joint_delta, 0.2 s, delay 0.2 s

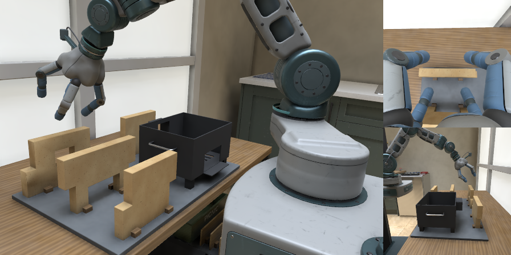R joints 64 -89 29 92 14 26 152, 672 19 979, 58 2 -82, -60 -67 -44, 90, tips 0 -55 157, 54 0 157, 0 54 157, -54 0 157. Torso joints 581. Camera 12 535 1156, 47 -84 -28, -86 -50 6

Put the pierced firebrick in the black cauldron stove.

R429599540412469644487477t500513500i489500500m500489500r511500500
